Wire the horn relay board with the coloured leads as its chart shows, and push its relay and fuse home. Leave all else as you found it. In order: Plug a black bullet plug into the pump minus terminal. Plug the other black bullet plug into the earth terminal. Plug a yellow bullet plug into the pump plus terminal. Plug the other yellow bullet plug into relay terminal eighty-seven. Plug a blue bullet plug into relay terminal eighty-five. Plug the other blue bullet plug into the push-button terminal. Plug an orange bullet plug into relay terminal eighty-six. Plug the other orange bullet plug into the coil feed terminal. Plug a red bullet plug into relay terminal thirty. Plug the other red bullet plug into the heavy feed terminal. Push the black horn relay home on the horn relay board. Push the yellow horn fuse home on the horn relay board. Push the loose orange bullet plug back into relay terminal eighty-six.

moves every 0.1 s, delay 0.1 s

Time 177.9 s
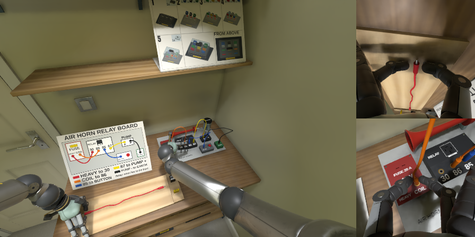C539 R486682399506568573600500492009t500486645i523598633m500513646r477603629e545625295 L391695310522598502467505594021t500520629i523402633m500482631r477398629e359577253

Rt500508496i500503498m500488494r500498501
Rt500515492i500499500m500477488r500495504 Lt500503503
R502500498504501501500t500520489i500496503m500470483r500494505 Li500496496
R502501497507500502500i500494505r500494505
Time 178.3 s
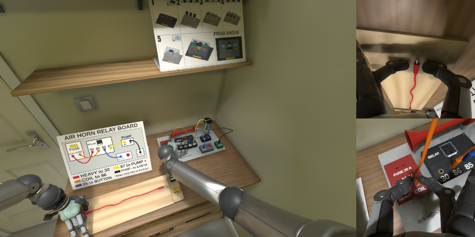C539 R487682399506568573600500492006t500488645i523599633m500511646r477600631e545625295 L391695310522598502467505594021t500520629i523401632m500482631r477398629e359577253

R502502497505500502500i500493505r500494505
R501503498t500518491i500493505r500494505
R501504499i500494504r500493505
R501505499i500494504r500494504 Li500496496
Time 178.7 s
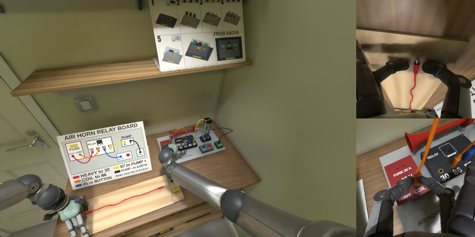C539 R487683399505563578600503492004t500489644i523591638m500511645r477594637e546626294 L391695310522598502467505594021t500520629i523402633m500482631r477398629e359577253

R502506499
R502507499i500496502r500497502
R502508498r500497502
R502508498 Li500496496
